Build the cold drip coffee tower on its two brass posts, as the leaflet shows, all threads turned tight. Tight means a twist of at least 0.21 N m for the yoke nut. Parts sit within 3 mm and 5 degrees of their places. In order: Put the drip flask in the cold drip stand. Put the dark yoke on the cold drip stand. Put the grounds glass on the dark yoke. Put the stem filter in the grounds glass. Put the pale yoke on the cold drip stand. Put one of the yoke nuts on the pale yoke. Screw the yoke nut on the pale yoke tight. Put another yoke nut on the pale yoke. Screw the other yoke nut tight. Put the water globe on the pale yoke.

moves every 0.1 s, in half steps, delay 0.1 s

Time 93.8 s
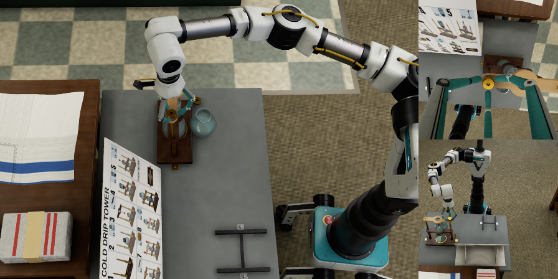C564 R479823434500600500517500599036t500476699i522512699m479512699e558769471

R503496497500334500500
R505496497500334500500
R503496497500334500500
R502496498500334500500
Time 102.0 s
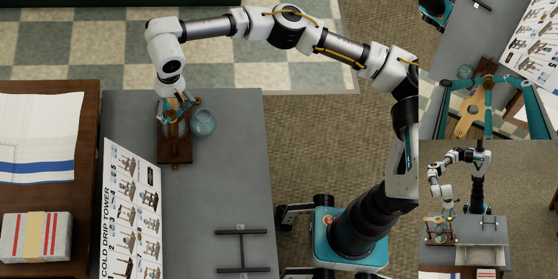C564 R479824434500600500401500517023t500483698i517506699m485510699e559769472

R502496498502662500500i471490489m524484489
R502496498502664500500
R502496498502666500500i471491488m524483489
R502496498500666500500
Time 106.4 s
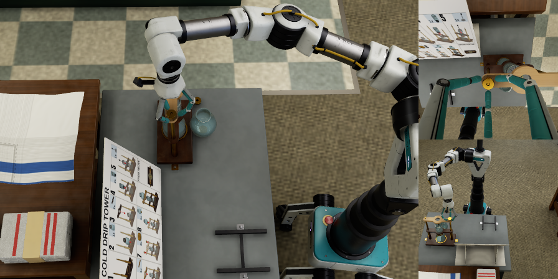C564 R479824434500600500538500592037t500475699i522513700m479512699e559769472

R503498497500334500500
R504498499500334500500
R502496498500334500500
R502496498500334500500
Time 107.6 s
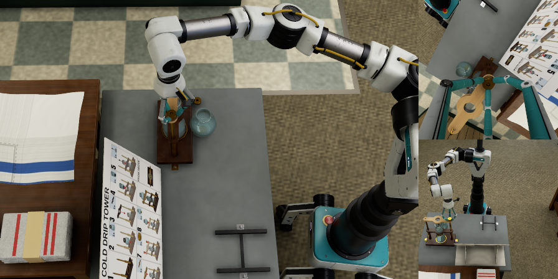C564 R479824434500600500401500488023t500482699i515509699m484509699e559769472

hold
Rt500519493
R502496498500508500500
R502496498500544500500
R502496498500588500500
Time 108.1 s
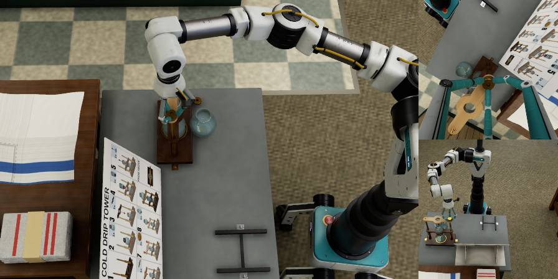C564 R479824434500600500400500493022t500483698i515509699m485509699e559769472

R503496497500624500500
R503496497500642500500
R503496497500648500500
R503496497500650500500
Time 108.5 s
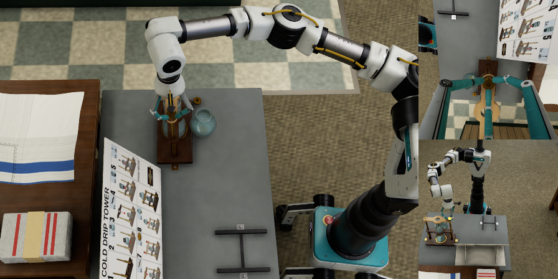C564 R479824434500600500419500558022t500483698i516508699m485509699e559769472

R503496497502650500500
R502496498502650500500t500518494i473486488m525485489
R502496498500650500500
R502496498500650500500
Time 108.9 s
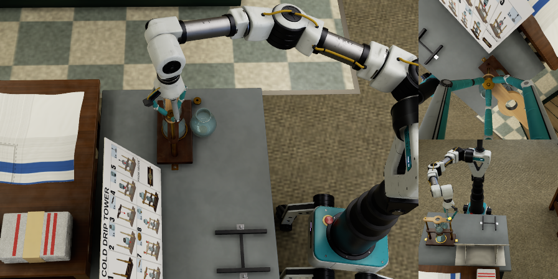C564 R479824434500600500486500599022t500483698i515509699m485509699e559769472

R504498499500652500500
R504496499500652500500
R505496497500652500500
R505496497500644500500
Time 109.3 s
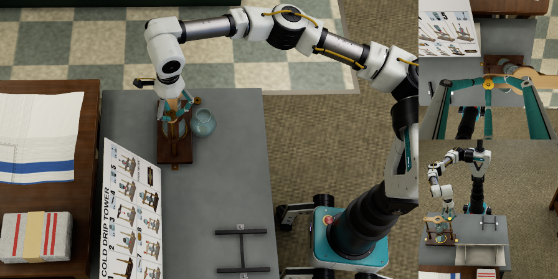C564 R479824434500600500562500578022t500483698i515509699m485509699e559769472

R505496497500606500500
hold
hold
hold
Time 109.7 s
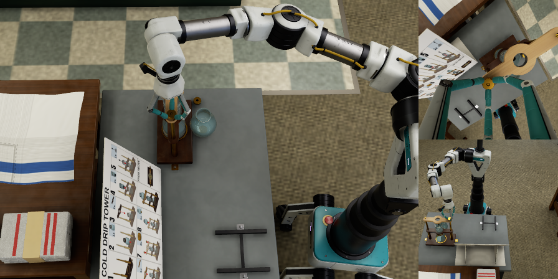C564 R479824434500600500590500543022t500483698i515508699m485509699e559770472

hold
hold
R503496497500512500500t500522492i469484485m529483486
R503496497500524500500t500524491i466482483m531481484
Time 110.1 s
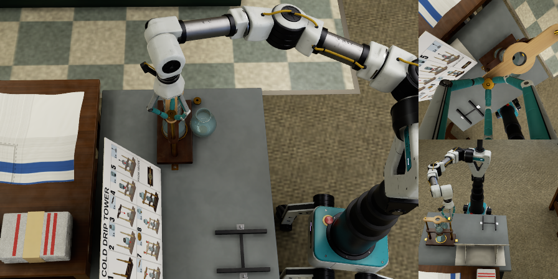C564 R479824434500600500591500541022t500483698i515508699m485509698e559770472

R505496497500534500500t500525491i466481483m532481484
R505496497500538500500
R505496497500540500500
R505496497500540500500
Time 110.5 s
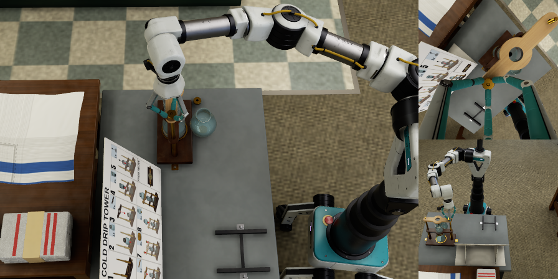C564 R479824434500600500597500522022t500483698i515508699m485509698e559770472

R503496497502540500500
R503496497502540500500
R505496497500540500500
R505496497500540500500
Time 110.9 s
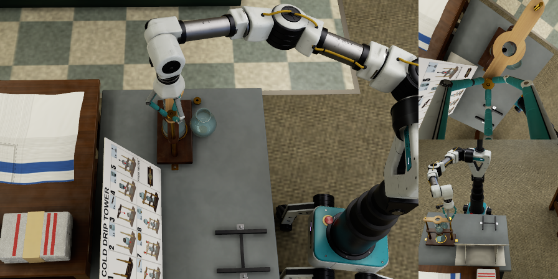C564 R479824434500600500600500501022t500483698i515508699m485509698e559770472

R505496497500540500500i465482483
R505496497500540500500
R503496497500540500500
R505496497500540500500
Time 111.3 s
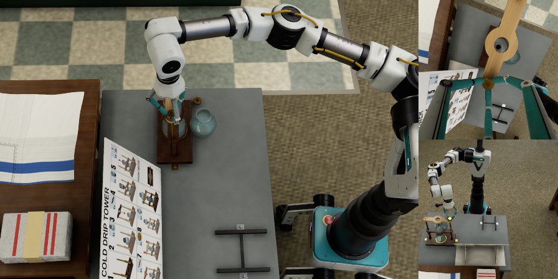C564 R479824434500600500598500479022t500483698i515508699m485509698e559770472

R505496497500542500500
R505496497500542500500
R505496497500542500500
R505496497500540500500
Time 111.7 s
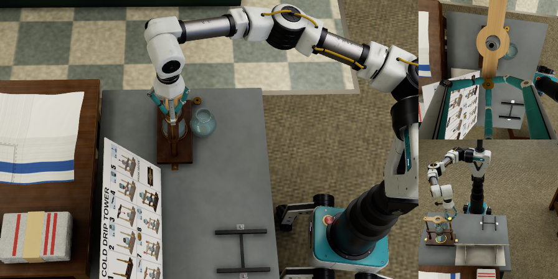C564 R479824434500600500591500458022t500483698i516507699m486509698e559770472

R505496497500540500500i464484482m531479484
R505496497500540500500
R504496499500542500500
R504496499500542500500i462486482m529477484
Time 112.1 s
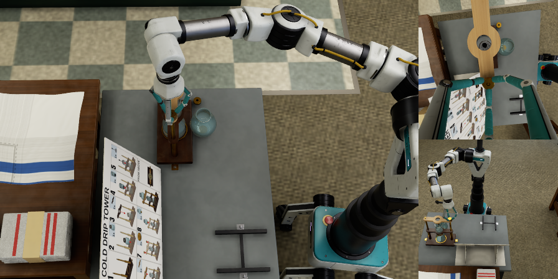C564 R479824434500600500580500440022t500483698i517506699m487510698e559770472

R504496499500542500500
R504496499500540500500
R505496497500534500500i461487482m528475484
R505496497500526500500
